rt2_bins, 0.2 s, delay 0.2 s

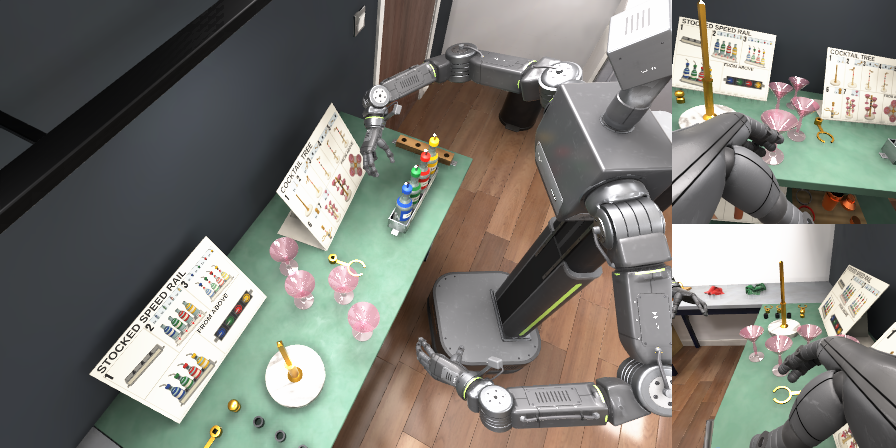R 513 -161 288, -47 49 -74, 73 69 0, 62, tips 13 2 104, 20 76 106, 5 77 105, -8 33 56, -18 33 50. L 405 351 201, -15 -76 -64, -98 19 0, 81, tips 13 11 103, 17 -89 104, 3 -90 105, -10 -90 102, -24 -88 86. Base. Camera 642 634 1205, 2 -54 -84, -100 1 -3

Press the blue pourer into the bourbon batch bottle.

1 128 128 128 128 128 128 59 128 128 128 128 128 128 128 128 128 128 128 128 128 128 128 128 128 128 128 128 128 0 128 128 128 128 128 128 128 128 128 128 128 128 128 128 128 128 128 128
